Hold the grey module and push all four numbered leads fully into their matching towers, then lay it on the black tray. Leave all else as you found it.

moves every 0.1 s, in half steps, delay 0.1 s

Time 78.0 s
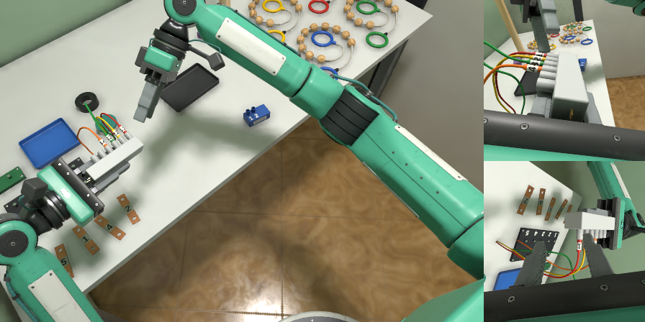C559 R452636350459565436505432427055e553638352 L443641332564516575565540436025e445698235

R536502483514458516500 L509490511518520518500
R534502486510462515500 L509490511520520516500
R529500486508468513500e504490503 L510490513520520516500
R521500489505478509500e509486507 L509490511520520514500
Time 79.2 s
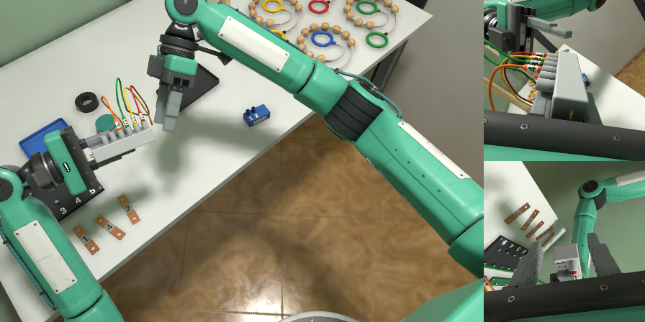C559 R461637346475568431543444429056e555637354 L447637339586509550523581446025e442686250

hold
hold
hold
hold
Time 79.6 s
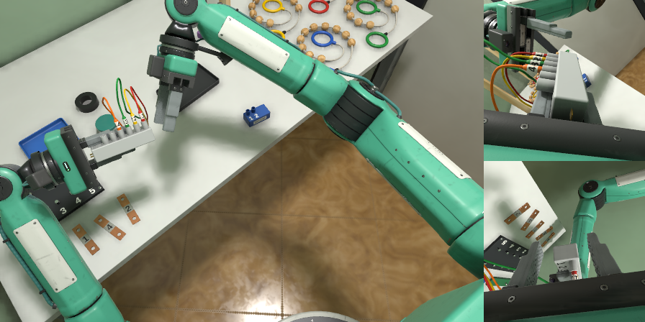C559 R461637346475568431543444429056e555637354 L447637340587509549522582446025e442686250

hold
hold
hold
hold
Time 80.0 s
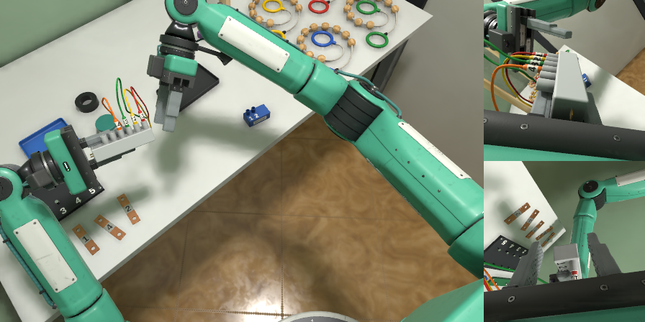C559 R461637346475568431543444429056e555637354 L447637340587509549522581446025e442686250

hold
hold
hold
hold
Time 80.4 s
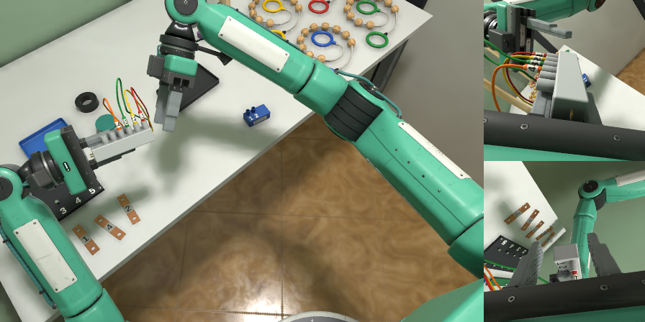C559 R461637346475568431543444429056e555637354 L447637340587509549522581446025e442686250

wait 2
R498496496502500500496
R493496493502500500492
R484496488
R476496485
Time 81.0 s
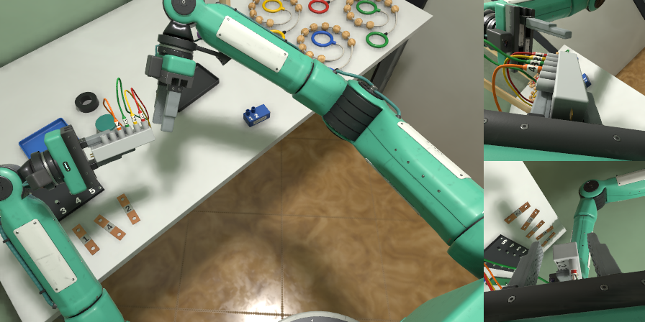C559 R460637346475568431543444429056e554636353 L447637340587509549522581446025e442686250

R474496483500500502500
R476498485
R482498488
R489496491
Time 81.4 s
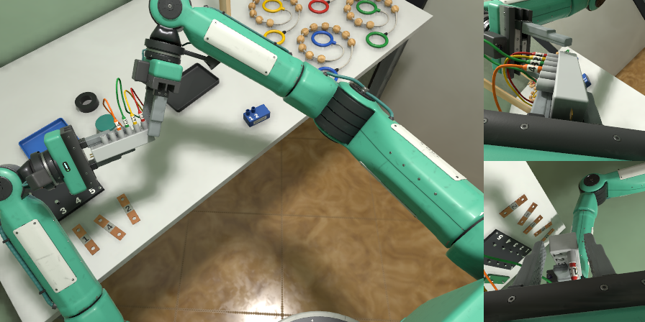C559 R454636343475568431544445429048e549635351 L447637339587509549522581446025e442686250

hold
hold
R502498500500502500460
R502498500500502500460
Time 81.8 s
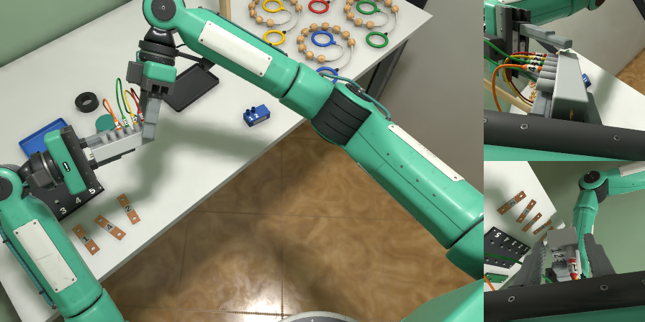C559 R453636342475568431544445429048e548634350 L447637339587509549522581446025e442686250

R504498498500500500460 L502498500
R504498498
hold
hold
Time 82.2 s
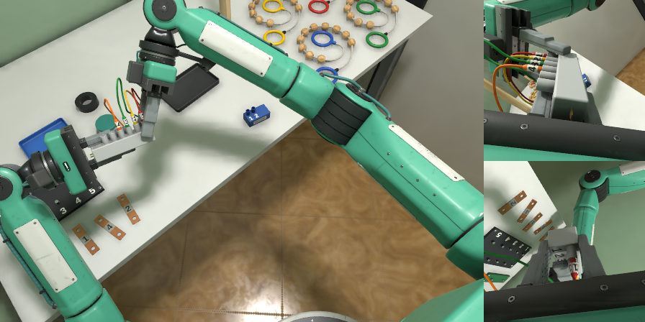C559 R453636342475568432543445429034e548634350 L447637340587509549522582446025e443686250

hold
hold
hold
hold
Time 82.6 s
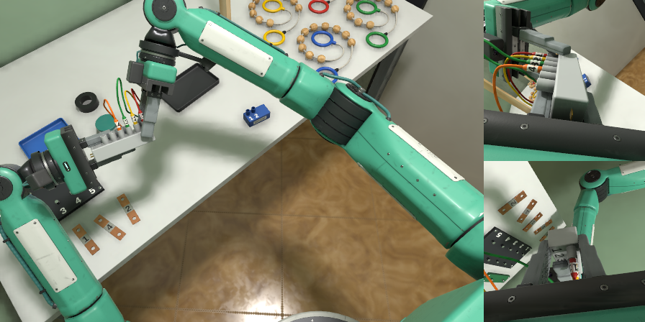C559 R453636342474568432543445429034e548634350 L447637340587509549522582446025e443686250

L502498500500500500517
hold
hold
hold
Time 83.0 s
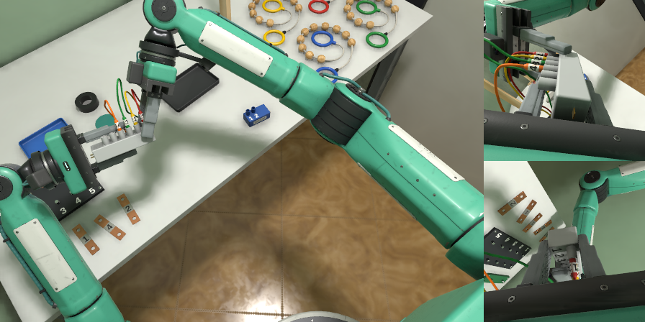C559 R453636342475568432543445429034e548634350 L447637340587509549522581446042e443686250

R506496501
R513498504
R524500511
R539500519
R554500528
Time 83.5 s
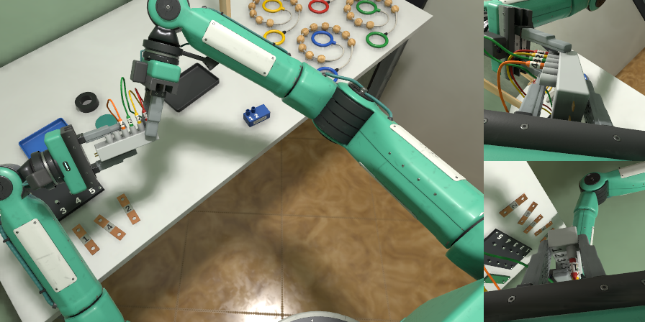C559 R455636343475569432543445429034e550635351 L447637340587509549522581446042e443686250

R564502532e556504527
R565502534502500500500e562490531
R563502537502502498500e555496523
R553502536503508492500e540494517
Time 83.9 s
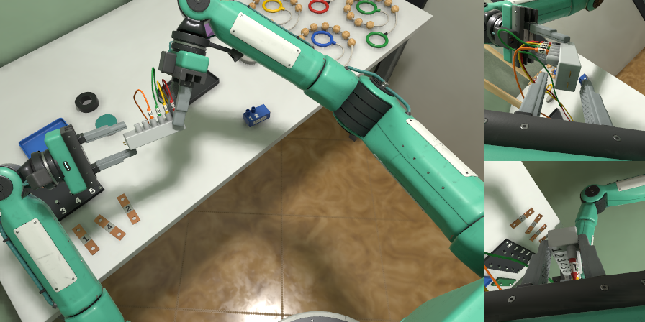C559 R468638350475569432543445428034e562636357 L447637340587509549522581446042e443686250

R536504534508518481500e532472516
R520504532511526472500e522458511
R508504533514536468500e507456507
R500504534516542466500e498460502
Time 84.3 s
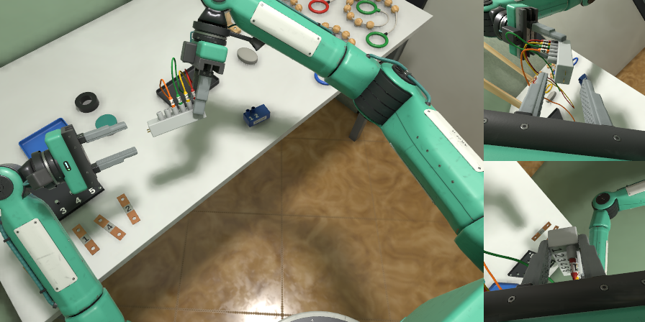C559 R476639358476575439526444421034e570631361 L447637340587509549522581446042e443686250

R496504535516546466500
R496502535518548468500
R498502532519548471500
R498502532519550473500
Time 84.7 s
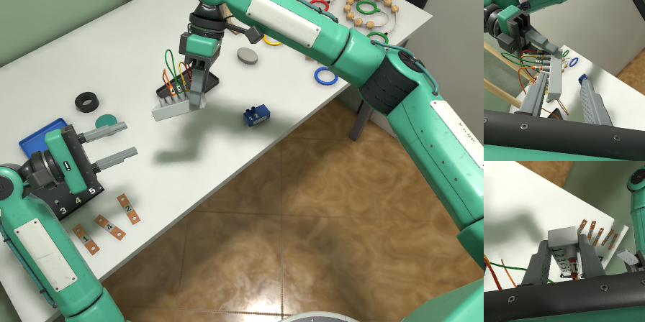C559 R476640366479588457483453413034e570623361 L447637340587509549522581446042e443686250

R496502535519552475500
R496502535520552479500
R498502534520552483500
R498502536520554485500e491476495
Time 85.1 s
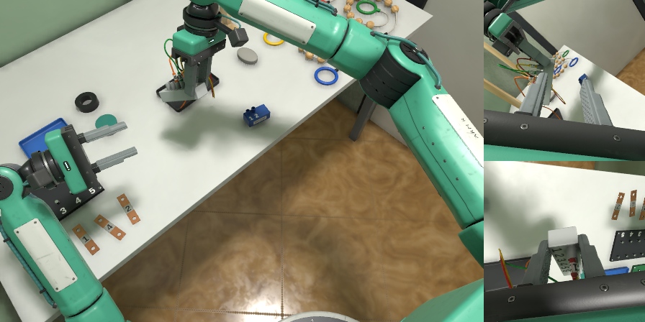C559 R475641375483596478443472423034e569617360 L447637340587509549522581446042e443686250

R498500536523554487500e493472495
R498500534523554491500
R498498534524556495500
R498500536524556497500
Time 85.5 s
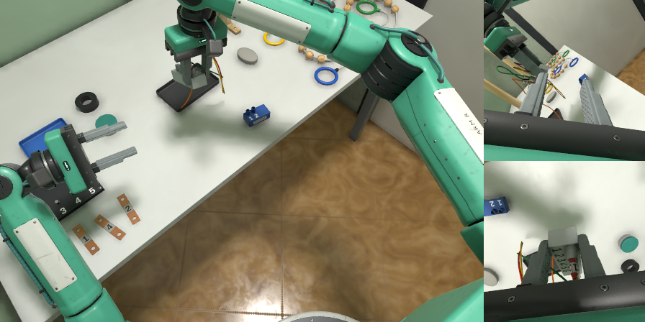C559 R474642383488599500414490450034e568612360 L447636340587509549522582447042e443685250

R496500535524554499500
R498498534525554503500
R498496534525554507500
R498498534525554509500e489490493
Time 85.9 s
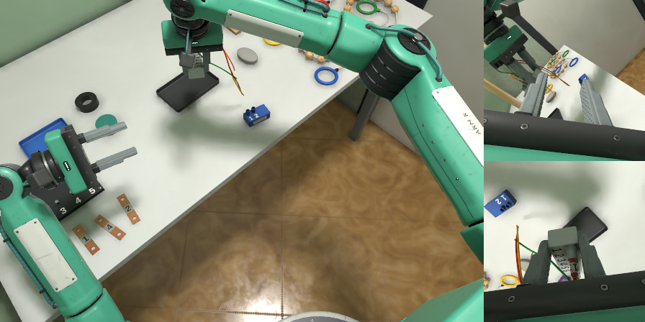C559 R474642392493597525400495494034e566609359 L447637340587509549522581446042e443685250

R498498534528552511500
R498498536528550515500
R496500535526548517500
R494510531524542515500
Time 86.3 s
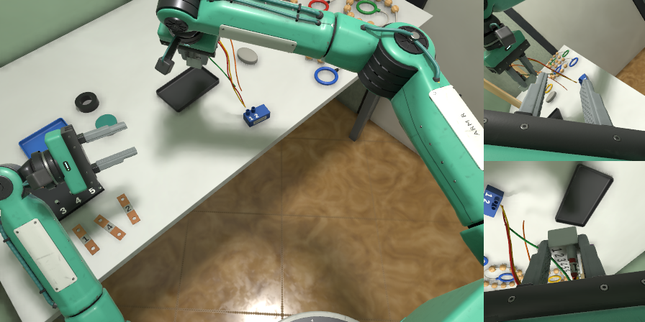C559 R473642400497590543405485526034e565608358 L447637340587509549522581446042e443686250

R489524528520532514500
R483540522513520510500
R476558519507510505500 L502498498
R472570518
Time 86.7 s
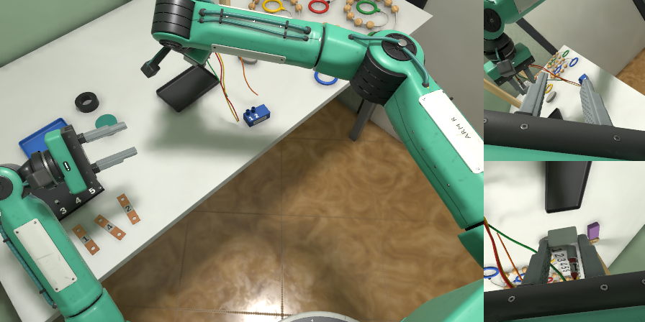C559 R471647406501583556416470546034e561612357 L447637340587509549522581446042e443686250

R472574516
R471574514502500500500
R469576514
R471572514
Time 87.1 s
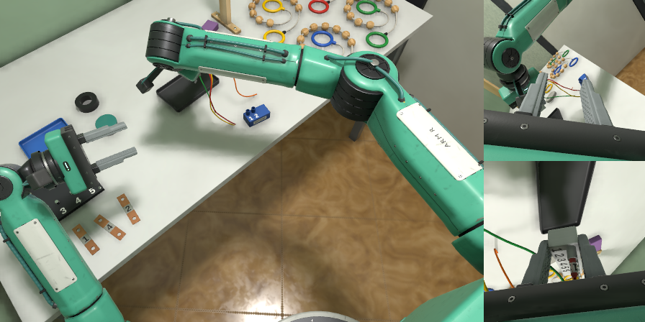C559 R464664410501582557417469547034e553621354 L447637340587509549522581446042e443686250

R475564511500500502500
R481548508
R489532505
R494518503
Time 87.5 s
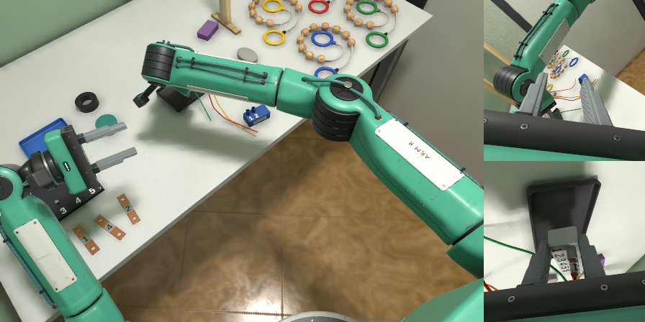C559 R458678414501582557417469547034e545629349 L447637340587509549522581446042e443686250

hold
hold
hold
hold
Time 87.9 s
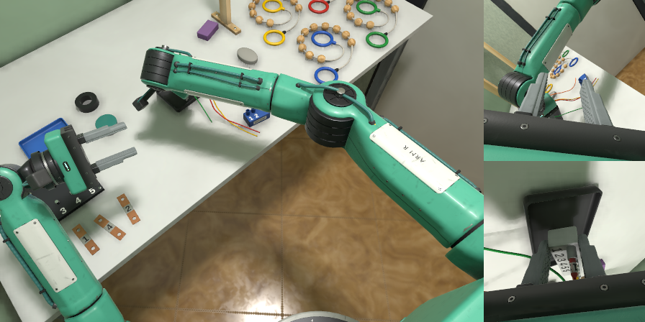C559 R457681414501582557417469547034e543630347 L447637340587509549522581446042e443686250

hold
R504496498
R504494498
hold
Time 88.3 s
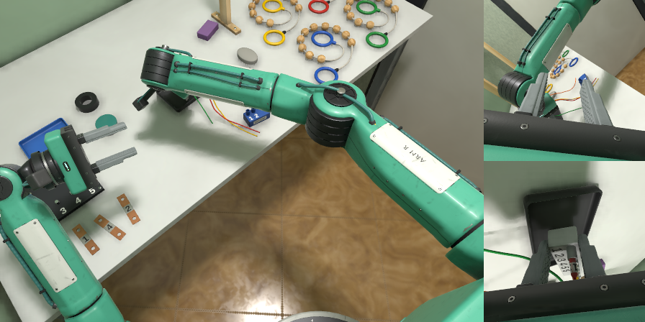C559 R457681414501582557417469546034e543630347 L447637340587509549522581446042e443686250

hold
hold
R502504502500500498500
R500510504498500496500
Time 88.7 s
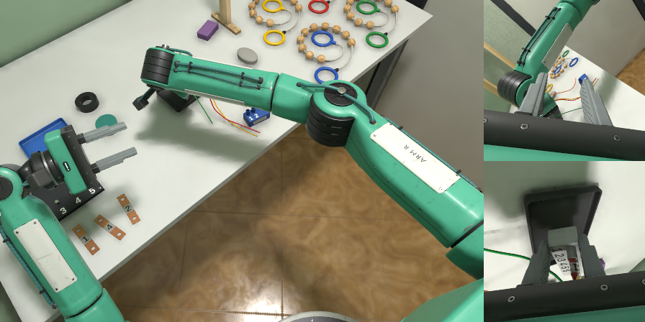C559 R457681414501582557417469547034e543630347 L447637340587509549522581446042e443686250

R497516504495498495500
R497518504497498494500
R500520500
R504516498
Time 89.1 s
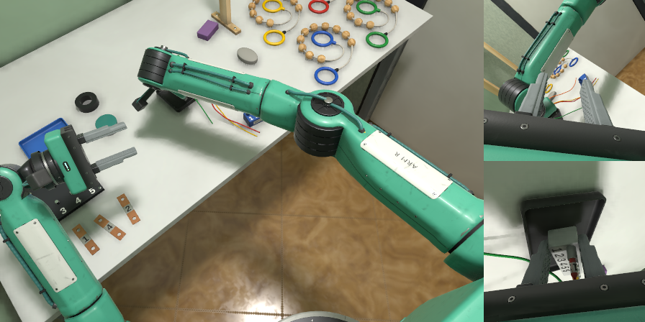C559 R456685416504584554416473547034e537632343 L447637340587509549522581446042e443686250

R504512498500500500500
R504506498
R504506498
hold
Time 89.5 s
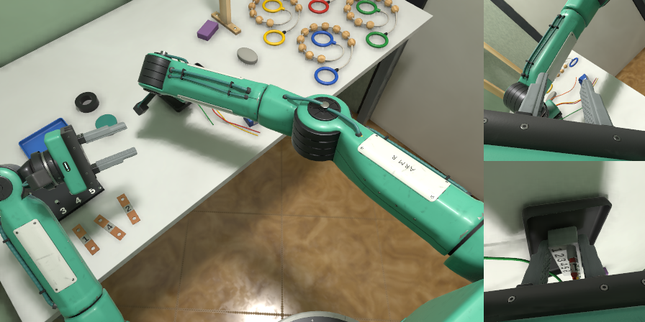C559 R456687416505583556415474546034e536633342 L447637339587509549522582447042e443686250

hold
hold
R504500498498500502510
R504498498498500502506
hold
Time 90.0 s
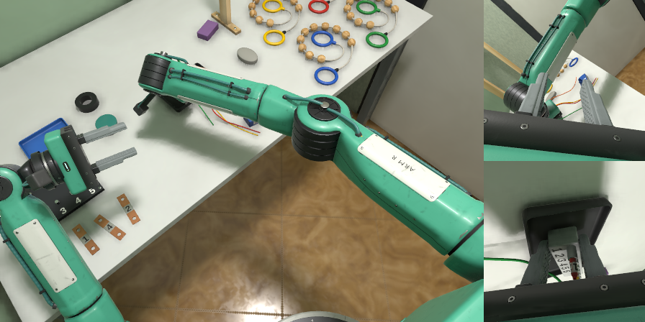C559 R456687416505583556415474546044e536633342 L447637340587509549522581446042e443686250

hold
hold
R504496498498500500506
hold
